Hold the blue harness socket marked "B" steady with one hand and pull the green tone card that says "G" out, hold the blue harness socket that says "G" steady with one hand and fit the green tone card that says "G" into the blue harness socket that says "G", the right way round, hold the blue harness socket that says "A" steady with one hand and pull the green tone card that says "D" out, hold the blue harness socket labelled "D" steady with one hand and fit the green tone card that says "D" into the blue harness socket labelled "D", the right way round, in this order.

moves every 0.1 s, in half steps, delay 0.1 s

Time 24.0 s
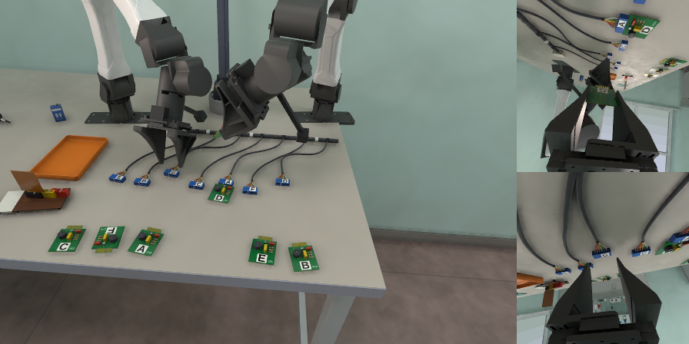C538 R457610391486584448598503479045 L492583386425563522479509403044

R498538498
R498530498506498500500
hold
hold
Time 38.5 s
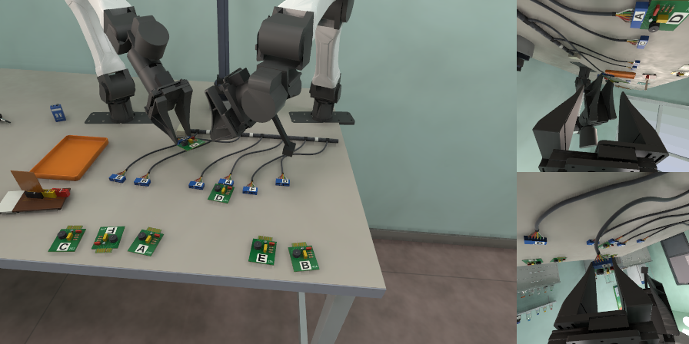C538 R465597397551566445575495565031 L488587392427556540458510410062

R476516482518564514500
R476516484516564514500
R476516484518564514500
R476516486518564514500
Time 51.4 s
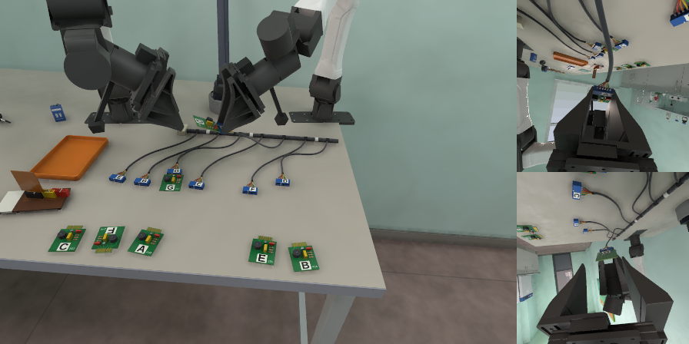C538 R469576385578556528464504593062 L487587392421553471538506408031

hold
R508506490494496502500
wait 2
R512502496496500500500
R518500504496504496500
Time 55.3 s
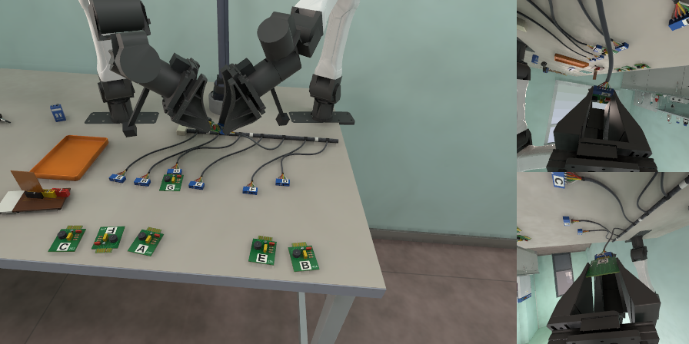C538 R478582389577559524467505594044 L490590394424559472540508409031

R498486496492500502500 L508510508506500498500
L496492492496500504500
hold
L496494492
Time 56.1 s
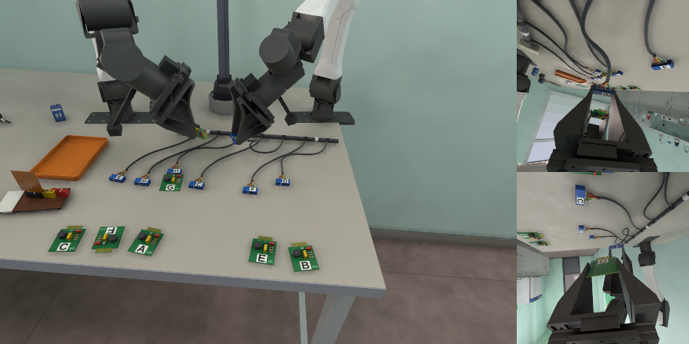C538 R475583386576562518471507596044 L495597398429567477543515411031

R494480500498498498500 L502502492502492498500
R482476496498498496500 L504506486502484496500
R464468485496504494500 L502504478504472494500
R445462473494510494500 L499502468504462492500
R425470461498518494500 L497502462504452490500
R415480458500524496500 L493506460506444488500
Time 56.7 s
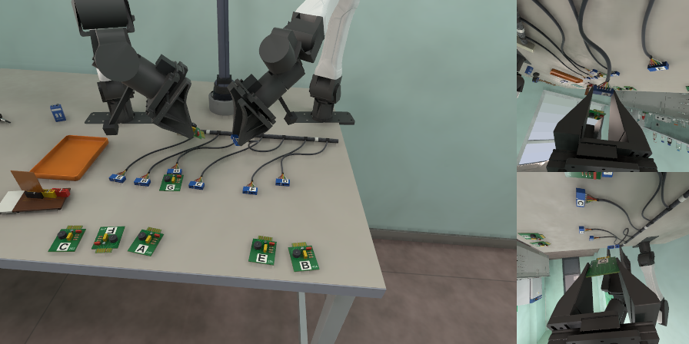C538 R472582385576562517473506596044 L495597398432568474548515414031

R419484450500526496500 L493508462510438486500
R427486443500526496500 L497512464512434484500
R441484447500524496500 L499514464512432484500
R453484453500522494500 L501516468512432482500
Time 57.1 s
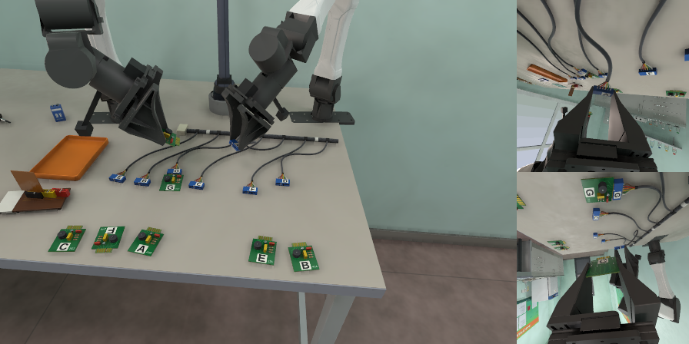C538 R460582378577563508485505599044 L495599395442573463566515426031

R467486457498516494500 L501518472512432482500
R479490464498512494500 L503518474514432482500
R489494472 L504518476514432482500
L506518476512432482500
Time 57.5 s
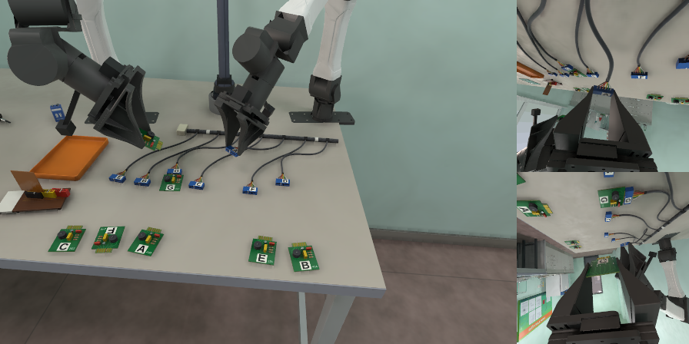C538 R454581373578563501494506600044 L493600391457577453583513446031

R502492480 L508520478512432482500
L506520480512434480500
L506520480512434480500
L504518480510436482500
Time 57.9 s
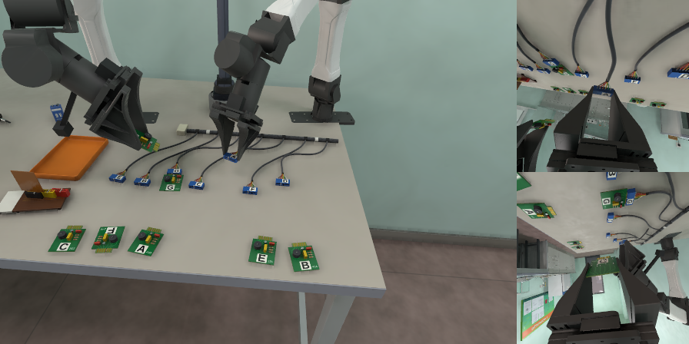C538 R453581372578563500495506600044 L493602388475582448595510469031

L500516480508440484500
L496518478506446488500
L487528474502454492500
L479542470500462496500
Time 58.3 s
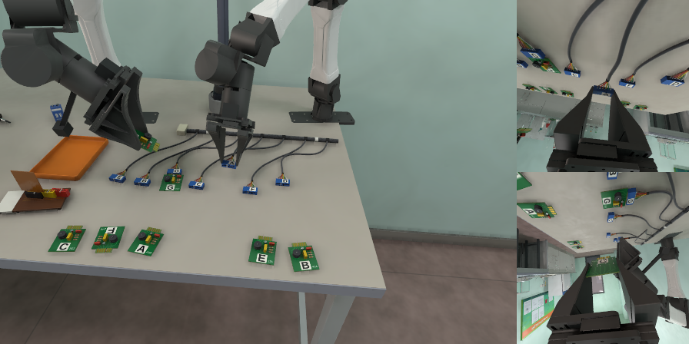C538 R453581372578563500495506600044 L492604384493585448600504493031

L486560478500470496500
L494574488502478494500
L498566494502484494500
L498552494500490496500
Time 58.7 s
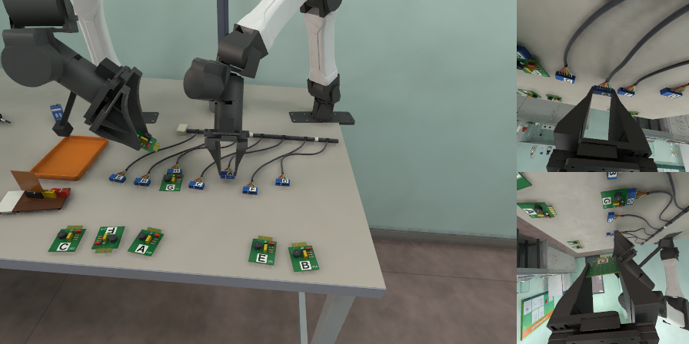C538 R453581372578563500495506600044 L492611383503587450600500507031

hold
L496526494498496500514
hold
hold
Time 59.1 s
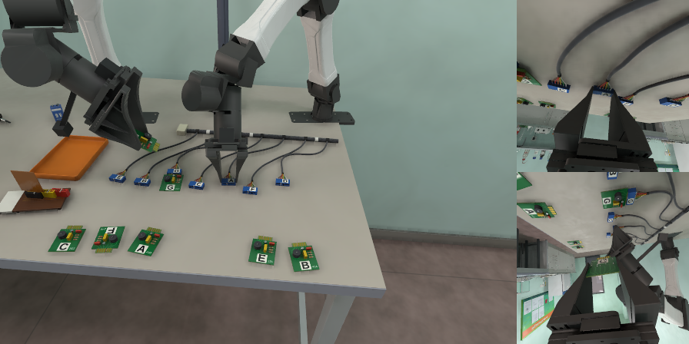C538 R453581372578563500495506600044 L492615382506587451600499510038

hold
hold
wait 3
L498494500
L502464502500500502500
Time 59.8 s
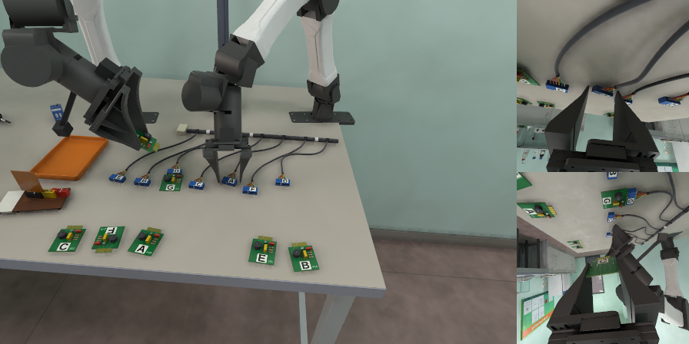C538 R453581371578563500495506600044 L492615382507587450599498510045

L502440500500502502500
L506422500500506504500
L524416500496512506500
L548418499492518510500
L580436502490520510500
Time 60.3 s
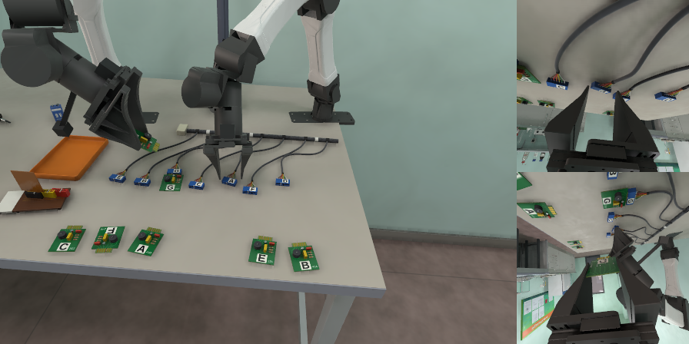C538 R453581371578562500495506600044 L493612383508587452599497510045

L610464510492520506500
L620490516496520502500
L610502516496520500500
L592502510
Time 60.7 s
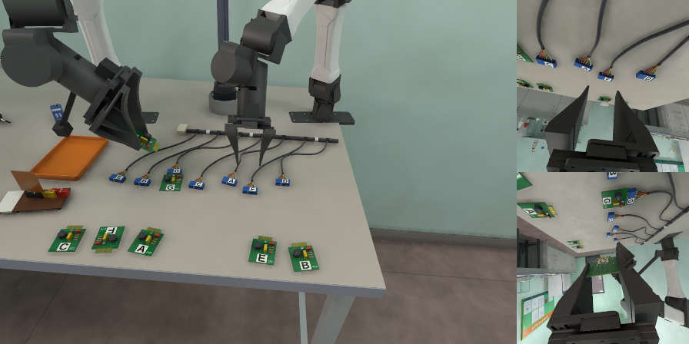C538 R453581371578562500495506600044 L506603383502585448600501505045

L576502504
L556514499494512504500
L540530499498508502500
L524536500
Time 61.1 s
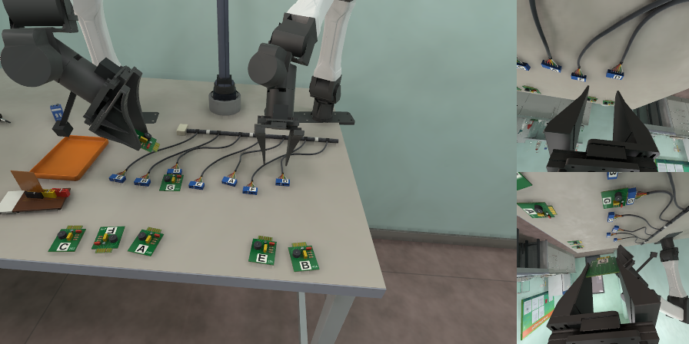C538 R453581371578562500495506600044 L519605386500585448600500500045

L514534502500504500500
L506524500500502502500
L504518498500502502500
hold
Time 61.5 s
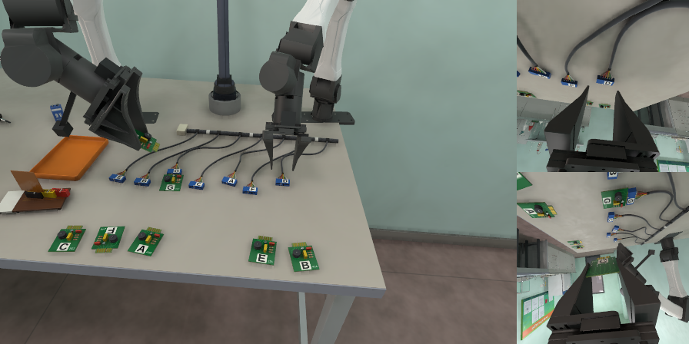C538 R453581371578562500495506600044 L522609386500586448600499499045

L504512500
hold
hold
L498506486498502502500
L495504472496502504500
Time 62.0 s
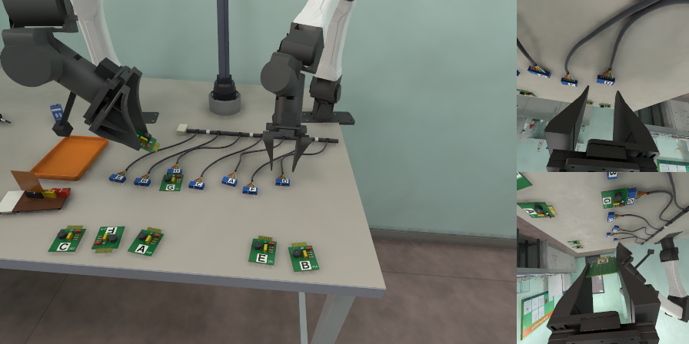C538 R453581371578562500495506600044 L522609386499585448600500499045

L499522472498500502500
L506540478502500500500
L506548486504500500500
L506546492
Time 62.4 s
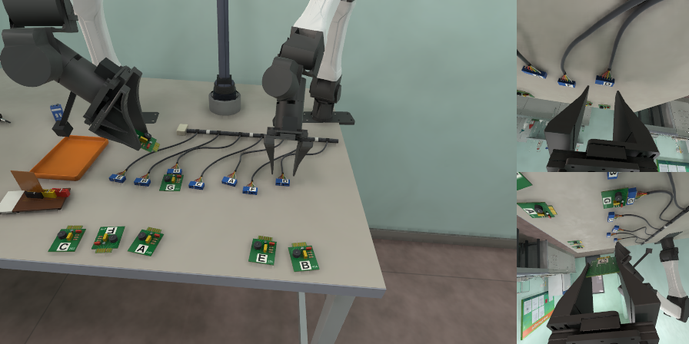C538 R453581371578562500495506600044 L522611384499585448600500499045

L506540498
L506534504504502500500
L506528506
hold
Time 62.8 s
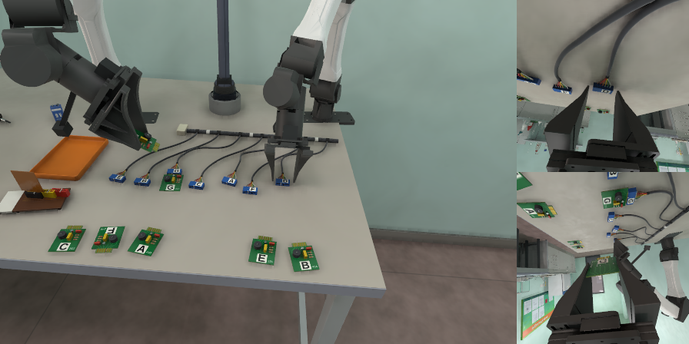C538 R453581371578562500495506600044 L523615383499586449600500499045

hold
hold
hold
L504516506504500498460
L506518506504500498460
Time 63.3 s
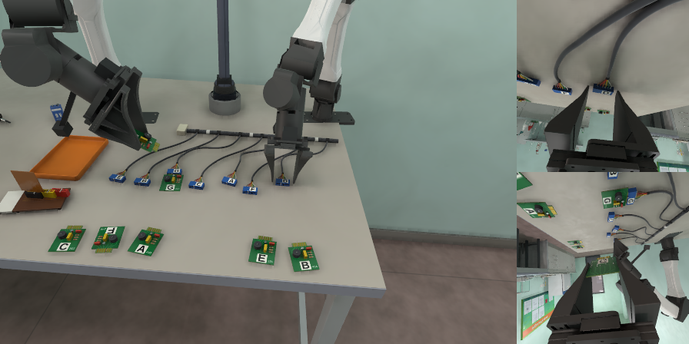C538 R453581371578562500495506600044 L523615383499586448600501499045

L506518506504500498460
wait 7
R502494494500502496500 L498492506502506500500
R502494498500500498500 L490466506500510502500
R500494500 L484440508496518504500
L480416510492526506500
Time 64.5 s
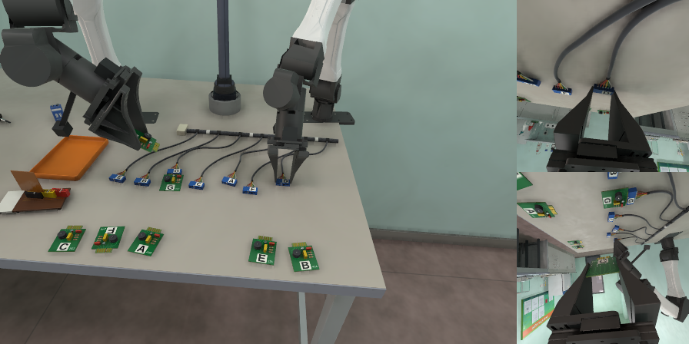C538 R453581371578562500495507600044 L523615383498586449600501498031

L476404506484536512500
L474406503476546516500
L474426505474554519500
R504496500 L476446508474560517500
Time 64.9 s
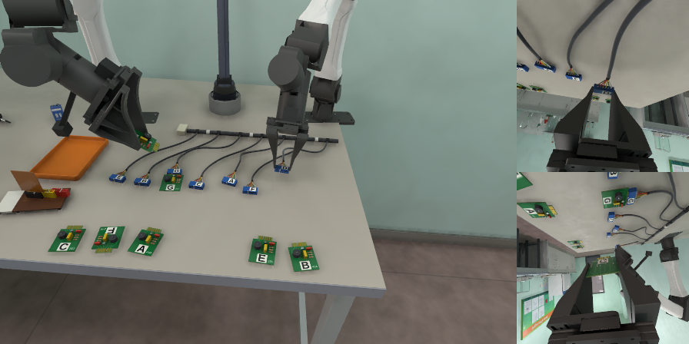C538 R453581371578562500495507600044 L521605384489582444599504486031

R514496502502496496500 L478468516474562515500
R528496505502490494500 L482478518474564515500
R548496511504484492500 L480476516474564517500
R568496517504476490500 L478470512472564517500
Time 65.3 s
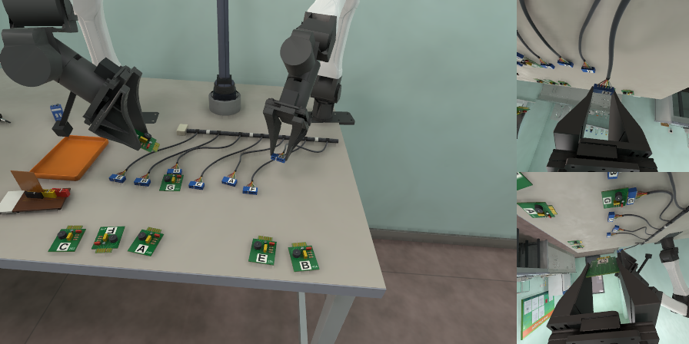C538 R453581372578562500494507600044 L519600386471576442593508464031

R597496526506468488500 L476466512470564519500
R617494532506460486500 L474466515470564519500
R631494537508456486500 L476470518470562519500
R639494539510452484500 L478472520472560517500
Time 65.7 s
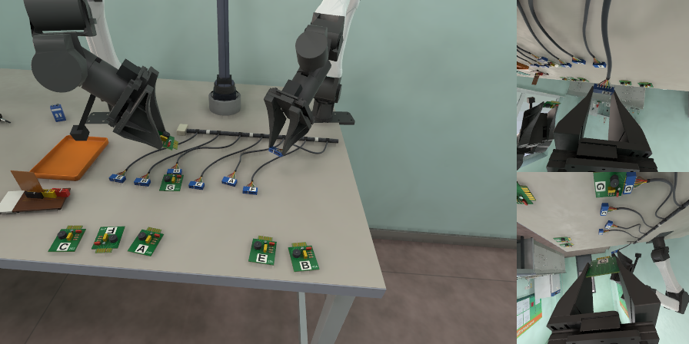C538 R464581374579560511482505598044 L517597388452568444581509442031

R639498541510452486500 L480474520474556517500
R633500541510454486500 L482474518476552514500
R623504542510456488500 L486478516478546514500
R615506538510460488500 L488480516480540512500
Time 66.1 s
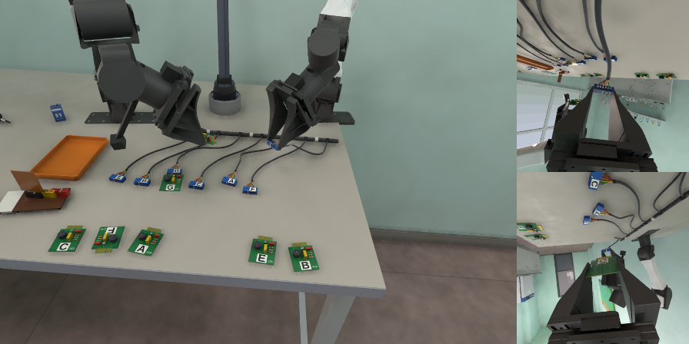C538 R482581379578556528463504593044 L516594390437560450566508426031

R605506532508466488500 L494488520486534510500
R597508528508472490500 L496494522490528508500
R587510524506480490500 L498502520496522506500
R576510520504486492500 L500510518
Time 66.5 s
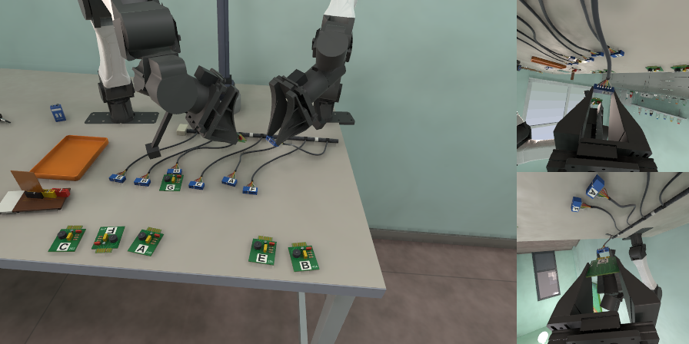C538 R495582382574553541450504586044 L515593391429555456556506417031

R558504521500492494500 L502514516502510502500
R542498519496496496500 L504516516504506500500
R532496515496500498500
R522498514
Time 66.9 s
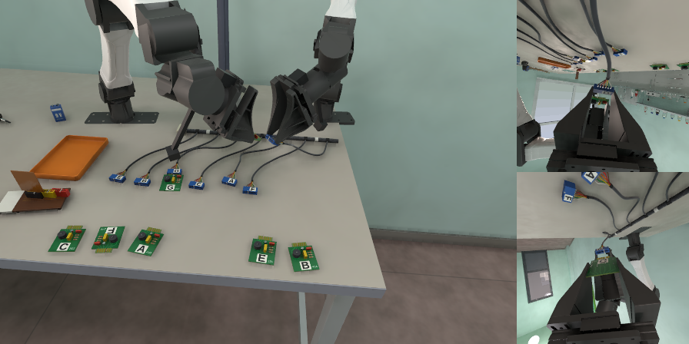C538 R502583385573552545445505584044 L515593392426553458552505415031

R514500514498500500500
hold
hold
R502488504
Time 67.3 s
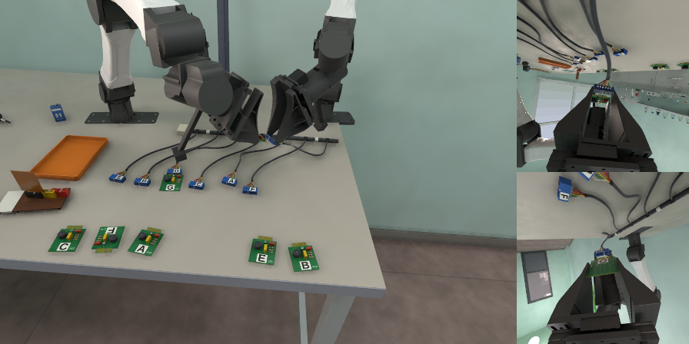C538 R504585387573552545445504584044 L515593392426553458552505415031

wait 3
R510500502494502504500
R520508502490502508500
R528512505488502512500
R532512511
R526508511
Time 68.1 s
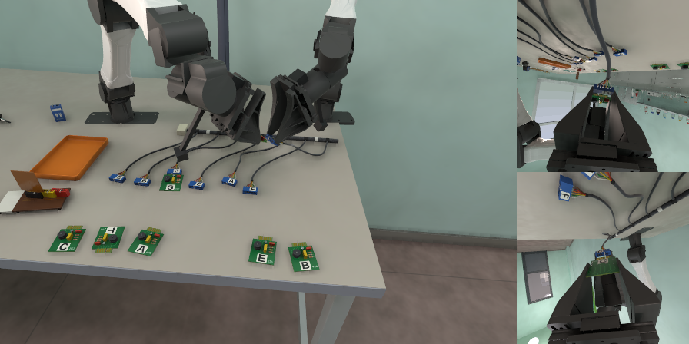C538 R505585387572554544445505584044 L515593392426553458552505415031

R518504506494500506500
hold
hold
hold
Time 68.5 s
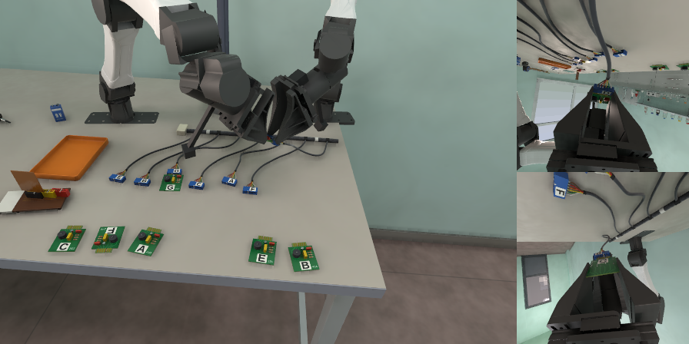C538 R508586389570557543445504583044 L515593392427554459552505415031

hold
hold
R506498502500500500500 L498496498498502502500
R508500506502498498500 L494480488492502504500
R506506508502498500500 L490470482486504506500
R502514508502498502500 L486460478482504508500
R500520506502500506500 L486456476480504508500
R496526504502500508500 L485452472478504508500
R494526504502500510500
L487452472
hold
L487454474480504508500
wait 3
R512504498496498496500 L484470492490508508500
R528486491492496486500 L480484508498510508500
R534478477484496480500 L474488523504514510500
R537474467480496478500 L471490531510516512500
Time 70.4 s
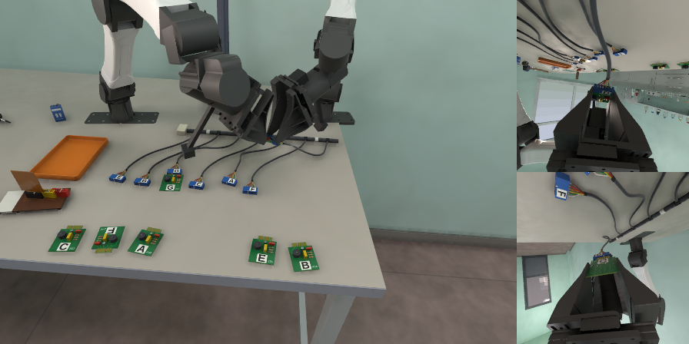C538 R508587389570557543445505583044 L514592392426553459551505414031

R537476465478496478500 L471490533510516514500
R535480467480498480500 L471488529508516514500
R532486477486498484500 L472480517500514512500
R528492491490498486500 L476472504494512512500
R524496506496498488500 L478464490488510512500
R522498518502498490500 L480458480482508510500
R522498520 L480456478480508510500
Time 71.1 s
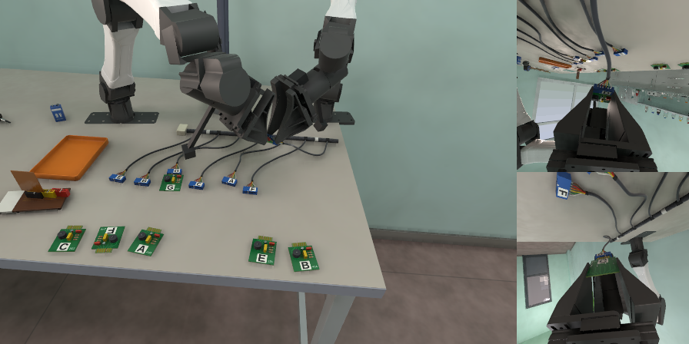C538 R509587389570557543445505583044 L514592392426553459551506414031

R520496518
hold
hold
hold
R518498524502496494500 L481456474480506510500
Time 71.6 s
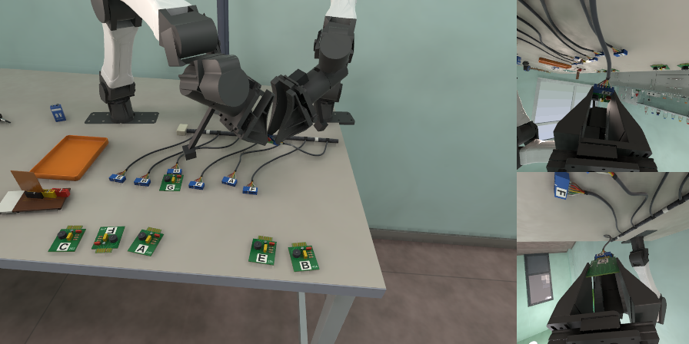C538 R509587389571556542446505584044 L514592392426553459551506414031

R519500534506498494500 L481452470478506510500
R527504551510496492500 L475436462470508513500
R539510569514492490500 L465418455462512517500
R550514587518486488500 L457398449452514521500
R560516603522478488500 L451380441444518525500
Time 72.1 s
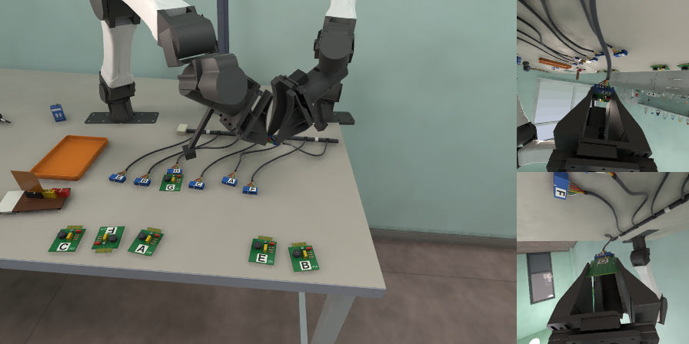C538 R509587390573555541448506585044 L514592392426553459551506414031

R564514611524474486500 L445362433437520527500
R566512619526470485500 L439346427429524531500
R562508617 L437342427
L436340425427524531500
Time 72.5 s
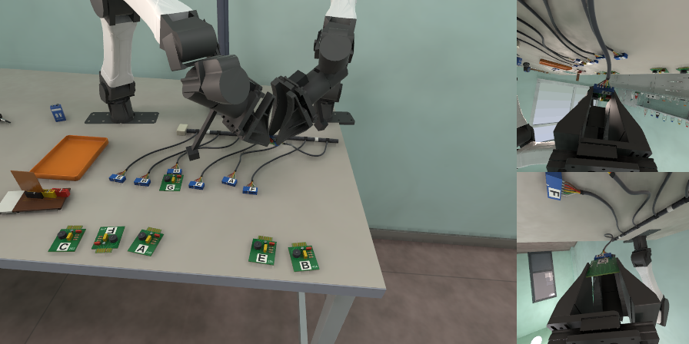C538 R511589392573554541448506585044 L514593393426554460551507415031

hold
R556504607 L438344425429522531500
R546500585518476488500 L447368431439518527500
R531496559512484492500 L459398443452512521500
R519492538506490494500 L471430455466508515500
R504488514500498498500 L485460468478502508500
R492484494496504500500 L498486482490498502500
R482480480492508502500 L508506494500496498500
R486480484 L504500490498496500500
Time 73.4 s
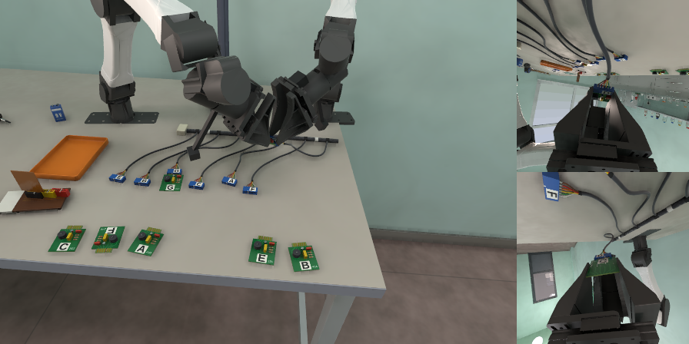C538 R510589392573554541449505586044 L515594394427555461551507414031

R490480492496504500500 L500490484494498502500
R494482496 L496488484492498502500
L496488486
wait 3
R498490502498500500518 L498492490496500502500
R496492504500498500500 L500496494498500500500
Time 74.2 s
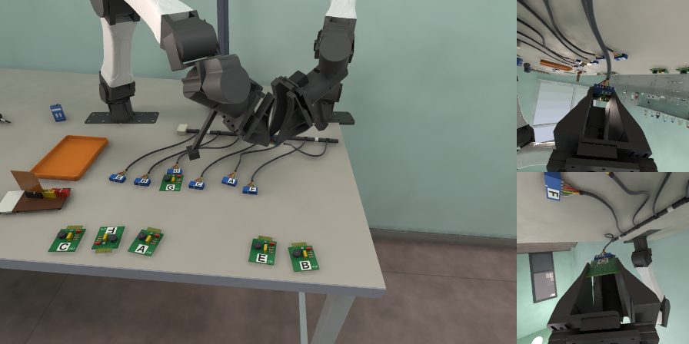C538 R510589391574555539450506586044 L515594393427555460551507415031

R488480502500496498500 L500496496
R476464496498496494500
R460454487
R441444471496500492500 L500498496500498500500
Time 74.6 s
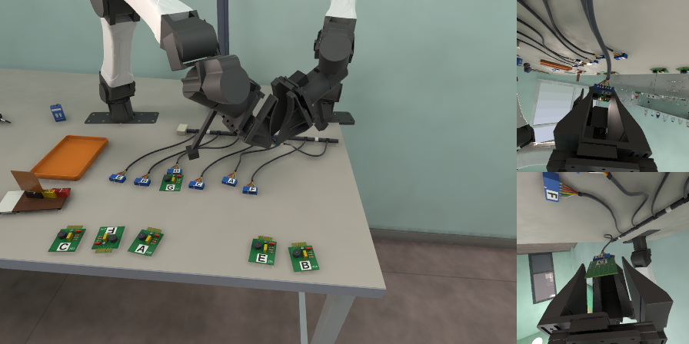C538 R509589391573555540449505586062 L515594393427555460551507415031

R415446460496508492500 L502498492500492498500
R391452456496516492500 L504498486502484498500
R371460457496524492500 L508496478502474496500
R359474465496530492500 L509496472504466492500
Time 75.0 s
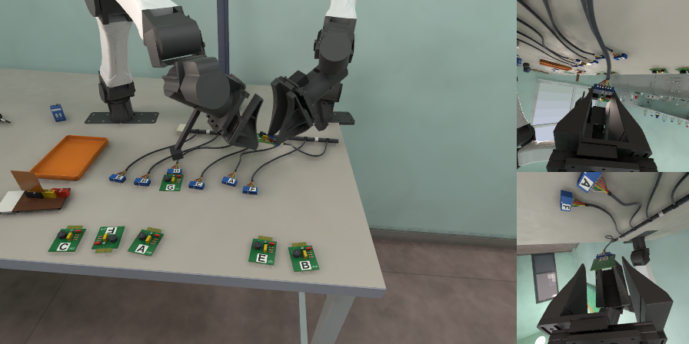C538 R501586385574555537452506587062 L515594393427555460552507415031

R350486477500534494500 L513504474510456490500
R350492483502534496500 L518512476516450486500
R360490481502532496500 L520516476520442484500
R374486479498530494500 L521518474522438482500
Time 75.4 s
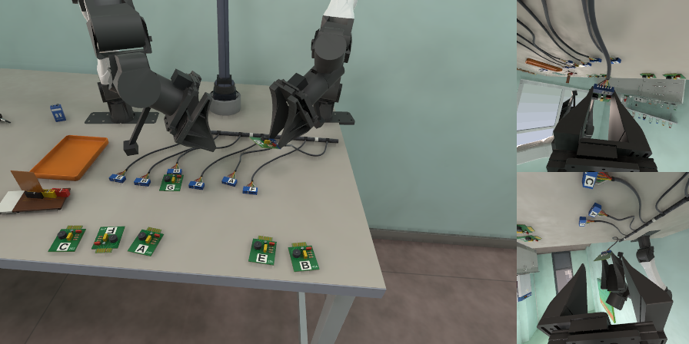C538 R480585380579555525467505594062 L516595392435560454563509423031

R390486480498526494500 L521518474522436482500
R406488486500524496500 L524520476524436482500
R422488492500520496500 L526522477522434482500
R438488493500516496500 L526522479522436482500
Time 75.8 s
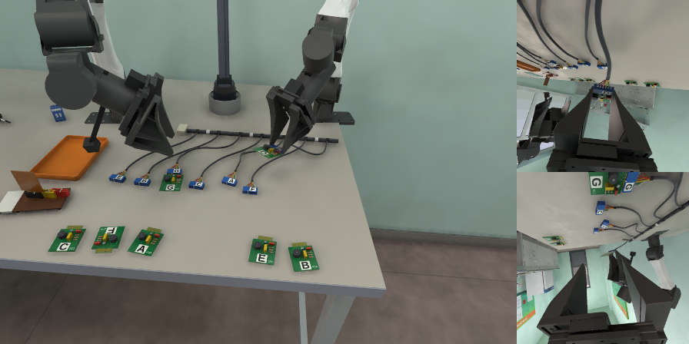C538 R464585375583555512482506598062 L517598390450568446579510439031

R452488497500512496500 L524522482522436482500
R464488501 L524520482522436482500
R478490504500504494500 L522518482522438482500
L520516482520440482500
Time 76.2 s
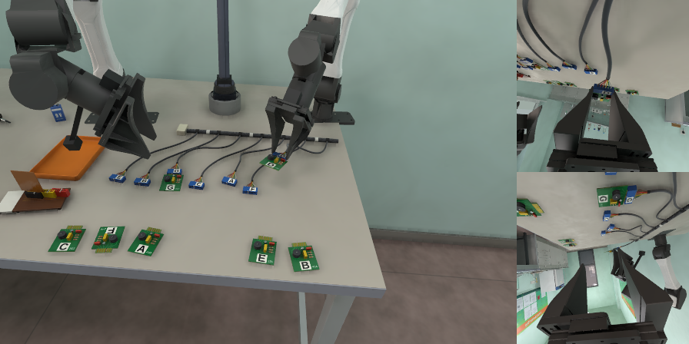C538 R456585373583555506490506599062 L520601388469576443592509461031

L516518482518444484500
L512522482516450486500
L510540484512458488500
R498490510500500496500 L510556488510464490500
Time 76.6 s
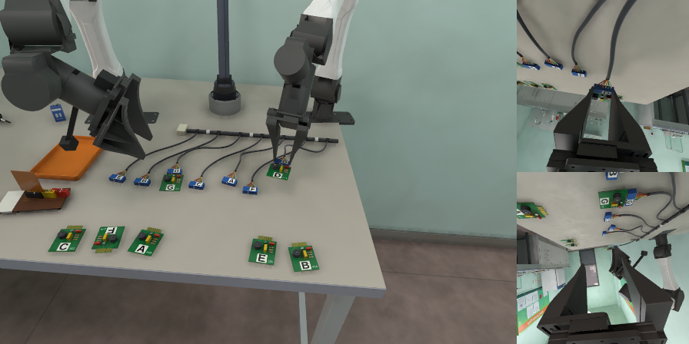C538 R454585372583555505490506599062 L521603385486582444598505483031

L508566492508474492500
L506566494506482494500
L504556494502488496500
L502546496502492498500
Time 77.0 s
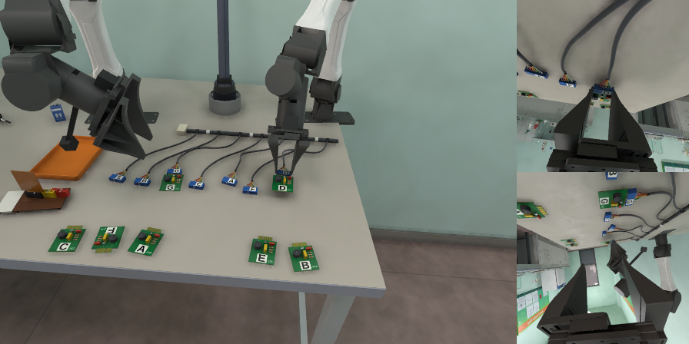C538 R454585372583555505490506599062 L522611384497586448600501496031

L504536502
L502526502502496498514
hold
hold
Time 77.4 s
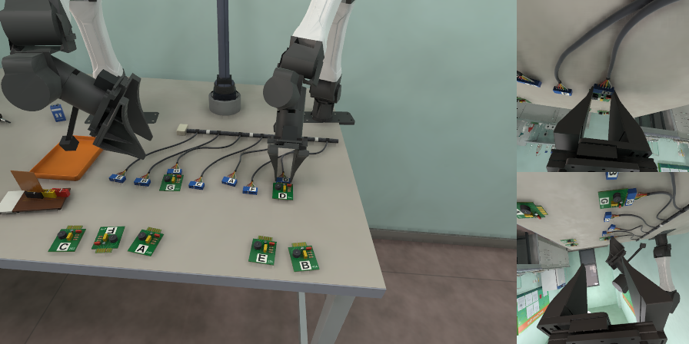C538 R454585372583555505490506599062 L523615384499586449600500498038

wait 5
L502490504
L504468504502500498500
L506442504500502498500
L512418504498504498500
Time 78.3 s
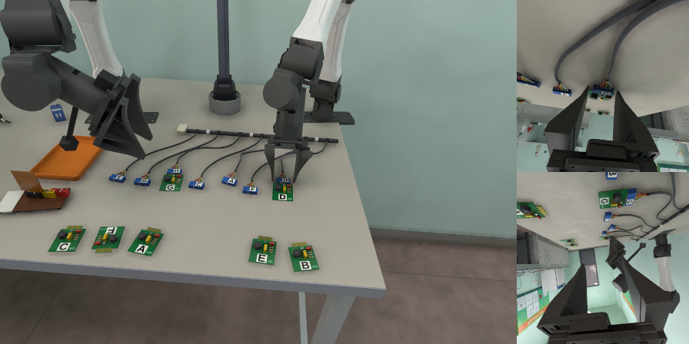C538 R454585372583555505490506599062 L523615384499587450600500498045

L530402505488508500500
L552396513480512500525
L578402520472514501500
L599414526466514501500
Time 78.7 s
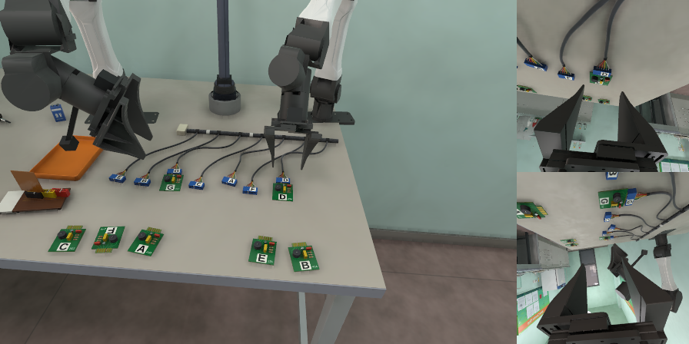C538 R454585372583555505490506599062 L525603384497583445600501497069

L607436538468512499500
L601448540470512499500
L587454532472512499500
L575456525474512501500
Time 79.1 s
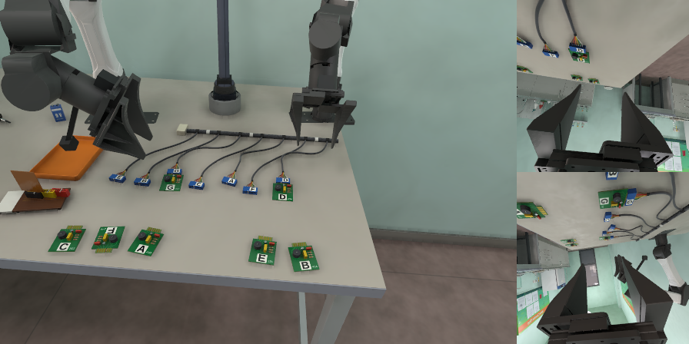C538 R454585372583555505490506599062 L540593389497574433600501496070

L563468525480510500500
L553480527486508500500
L541490525
L528498521496506500500
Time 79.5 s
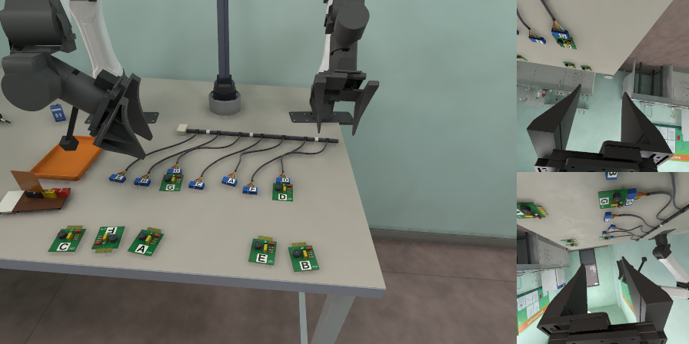C538 R454585372583555505490506599062 L550587392496567425600500495070

hold
L508510516
hold
hold
